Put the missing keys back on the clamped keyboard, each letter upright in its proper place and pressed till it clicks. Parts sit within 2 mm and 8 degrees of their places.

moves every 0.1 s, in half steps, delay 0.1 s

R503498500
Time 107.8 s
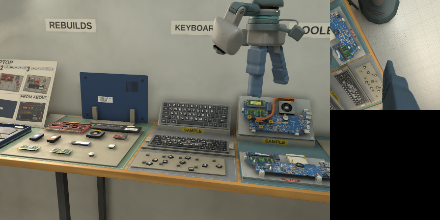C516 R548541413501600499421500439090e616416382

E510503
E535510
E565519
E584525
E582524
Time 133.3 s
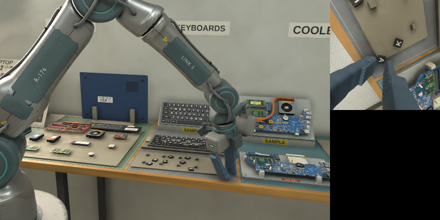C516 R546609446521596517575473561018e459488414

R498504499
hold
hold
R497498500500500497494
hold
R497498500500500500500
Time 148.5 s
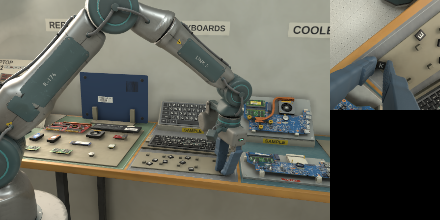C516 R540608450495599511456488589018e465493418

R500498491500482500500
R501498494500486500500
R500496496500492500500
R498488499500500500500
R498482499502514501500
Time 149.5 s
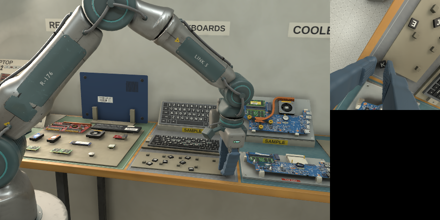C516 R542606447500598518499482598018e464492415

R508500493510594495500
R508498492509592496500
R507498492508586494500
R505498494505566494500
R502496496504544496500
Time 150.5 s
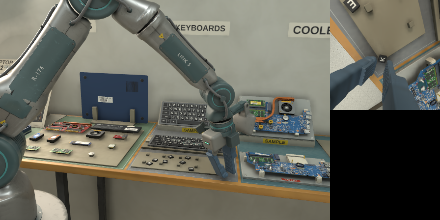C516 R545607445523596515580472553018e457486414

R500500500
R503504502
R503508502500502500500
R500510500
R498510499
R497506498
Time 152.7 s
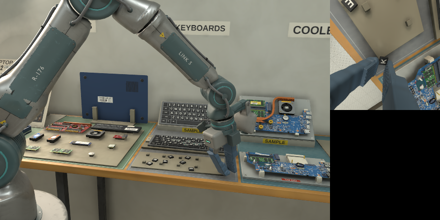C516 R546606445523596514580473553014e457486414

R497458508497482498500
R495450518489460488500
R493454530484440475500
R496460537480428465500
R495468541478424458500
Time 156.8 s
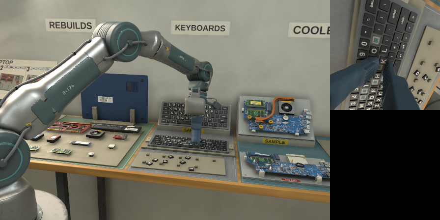C516 R525605497495595470478469407014e462512455

hold
hold
R498498498500500500504
hold
hold
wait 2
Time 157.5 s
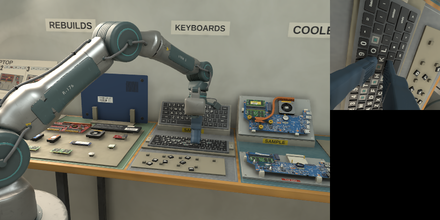C516 R525605497495595470478469407017e462512455

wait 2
R498494500
R498492502502500502500
R499492506514502507500
R500492510527504512500
R502492510530504514500
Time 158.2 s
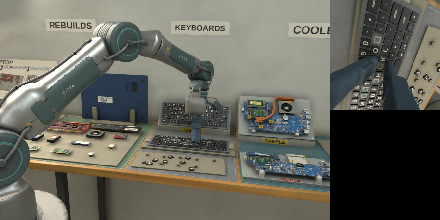C516 R525605498492596474478472406018e463512454

R502494510526504512500
R499500506516502506500
R497506503
R496510501500500500500
R498512499
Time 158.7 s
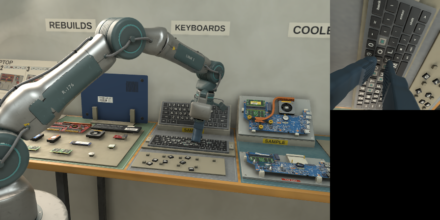C516 R526605500484598492478488403018e465510449

R498512499
R498508499
R498500499
R498490499
R498482499
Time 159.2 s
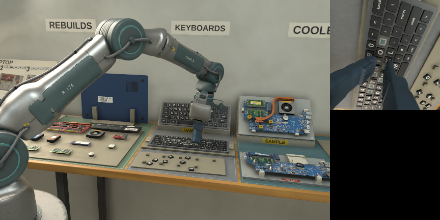C516 R526605501484598491478488403018e466511450

R498476499
hold
R498494499
hold
hold
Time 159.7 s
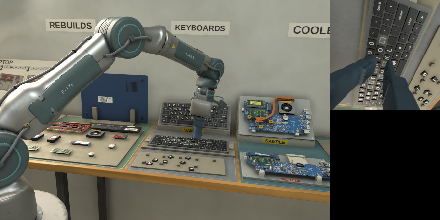C516 R526602501484598491478488403018e465509449

R497476495501504498500
R497456488506508490500
R501450479520518472500
R504458470533526454500
R504464461543534444500
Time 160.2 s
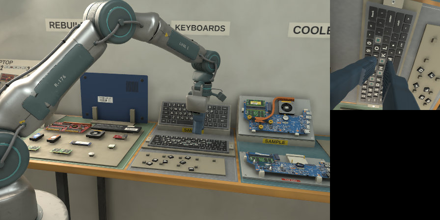C516 R527595497497600502467501406018e459500443

R503472456547538444500
R499480445547544454500
R493488431542550469500
R488496418535558490500
R482502411528562510500
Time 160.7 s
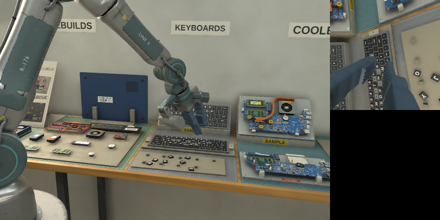C516 R526590480545584530439554442018e434476419

R477506411520564526500
R474512414513562538500
R471518424499558554500
R470524438485552569500
R469532449478544573500
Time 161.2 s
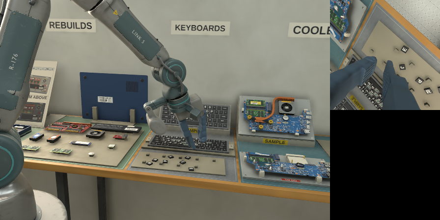C516 R519594459522597514403523491018e435476415

R469542456477540570500
R477546465484530549500
R487546481491516522500
R491530491497508506500
hold
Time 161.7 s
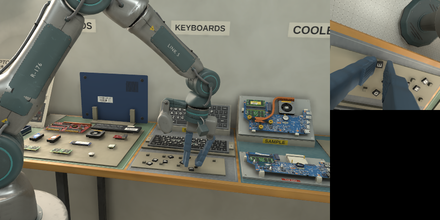C516 R514605451488599502402487513018e451484419

R498500498
hold
R498498500
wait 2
R500500502500500498500
R500502502
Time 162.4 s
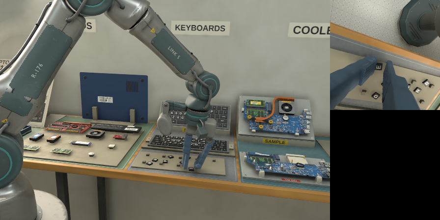C516 R514606451487599502402487514018e452484419

R498504502
R498504500
R498504500
R500502498500502498500
R506500497500506498500
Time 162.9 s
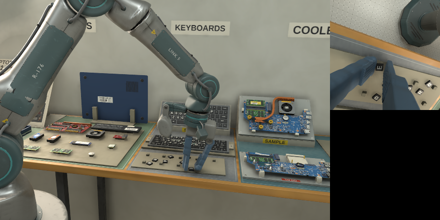C516 R514607452488599502402488514018e452485420

R514498496500504500500
R525498494500494500500
R531498493500480500500
R533496493500468500500
R534498497500466500500
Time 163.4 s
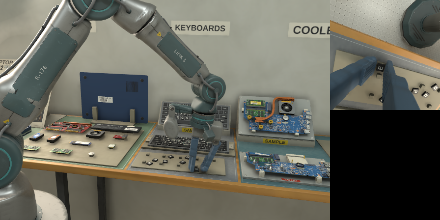C516 R520608450488599501401488509018e456487420

R538498501
R540498504498506498500
R534496504500532498500
R524496503500548500500
R518496501500552500500
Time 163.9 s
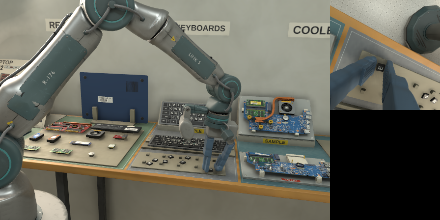C516 R530608451488599500401488505018e462492421

R514498500502548498500
R508498498501536498500
R504498499500522500500
R500498500500510500500
hold
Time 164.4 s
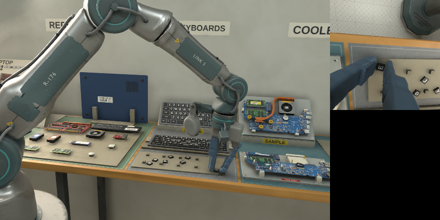C516 R534607451489599505410488541018e464493420

hold
R500498500500504500500
R504498498500510500500
R505498497500520500500
R507498496500526500500
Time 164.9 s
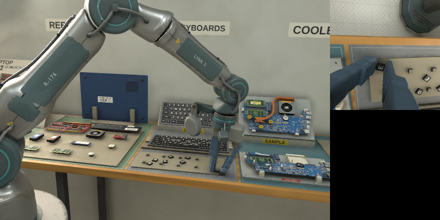C516 R535608451489599505412488546018e464493420

R509496495502526499500
R508496495502526499500
R507496495500524500500
R505498496500520500500
R506498495500518500500
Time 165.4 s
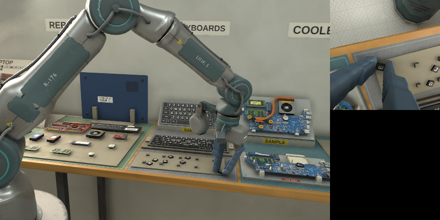C516 R537608449491599508425488565018e465494419

R506498495499518499500
R504496496500518497500
R503496494501518499500
R502496494500514500500
R503496497500508500500
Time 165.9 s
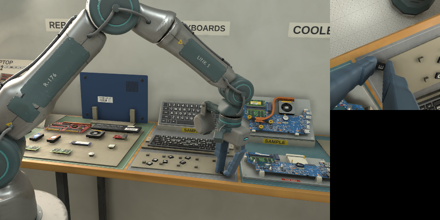C516 R539608448493599510439488578018e466494418

R498490499500508500500
R497484500502516501500
R501486498504544501500
R505494496508572503500
R507498495510588503500
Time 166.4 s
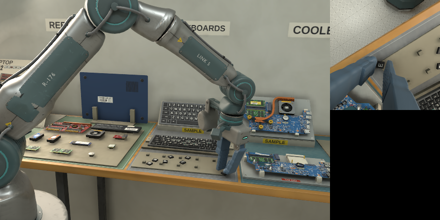C516 R540606448494599512454487588018e465493417

R510498497511594499500
R511498496511596498500
R510498494510594498500
R511498494509592496500
R510496494509586494500
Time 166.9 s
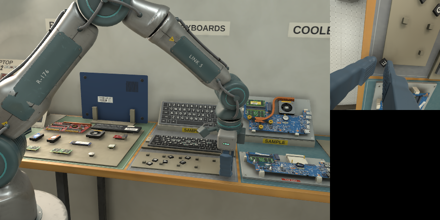C516 R543606446508598520537478590018e461489413

R506496494506566494500
R503496495503544495500
R501498499503522497500
hold
hold
